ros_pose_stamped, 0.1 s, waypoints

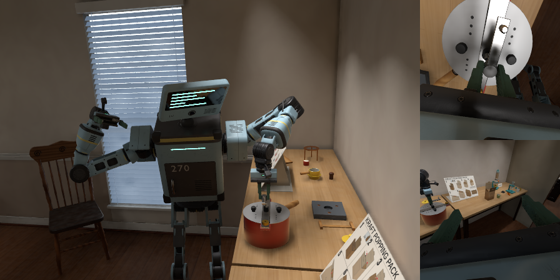R 255 -321 525, 81 58 -7, 57 -74 35, 110. L 388 342 198, 2 0 -100, -16 -99 -1, 23. Base. Camera 1734 163 838, -96 -3 -27, -2 100 -5
right_pose: {position: {x: 0.2545, y: -0.3208, z: 0.5247}, orientation: {x: -0.645, y: -0.346, z: -0.676, w: 0.091}}
right_gripper: {position: 0.1100}
left_pose: {position: {x: 0.3882, y: 0.3421, z: 0.1978}, orientation: {x: -0.997, y: 0.079, z: -0.009, w: 0.003}}
left_gripper: {position: 0.0231}
base: {forward: 0.0000, left: 0.0000, turn_left: 0.000}

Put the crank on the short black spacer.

right_pose: {position: {x: 0.2553, y: -0.3196, z: 0.5246}, orientation: {x: -0.645, y: -0.344, z: -0.676, w: 0.092}}
left_pose: {position: {x: 0.3944, y: 0.3488, z: 0.1926}, orientation: {x: -0.997, y: 0.081, z: -0.017, w: 0.000}}
left_gripper: {position: 0.0005}
base: {forward: -0.0002, left: 0.0004, turn_left: 0.000}
